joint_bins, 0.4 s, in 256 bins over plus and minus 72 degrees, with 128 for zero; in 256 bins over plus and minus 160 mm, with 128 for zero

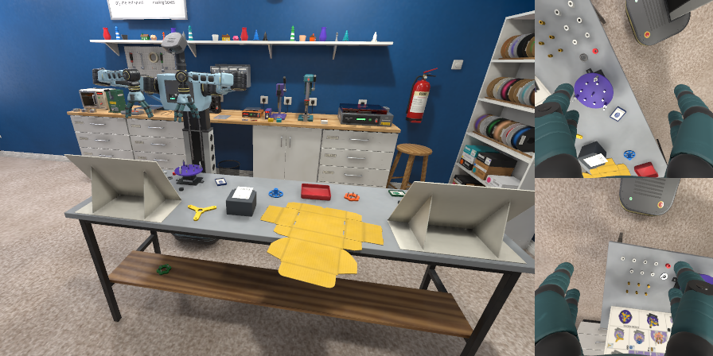R joints 105 50 -90 124 105 -94 -25, 370 -138 332, 0 0 -100, -17 98 0, 112, tips 19 -66 131, 19 66 131, -19 66 131, -19 -66 131. L joints 107 54 -92 125 105 -94 47, 370 162 332, -1 0 -100, -91 42 0, 112, tips 19 66 131, 19 -66 131, -19 -66 131, -19 66 131. Torso joints 745. Base. Camera 1756 861 637, -90 -14 -42, -17 99 2

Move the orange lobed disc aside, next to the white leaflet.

128 127 128 127 128 128 129 255 128 128 128 128 128 128 128 128 128 128 128 128 128 129 128 128 128 128 127 255 128 128 128 128 128 128 128 128 128 128 128 128 128 129 138 128
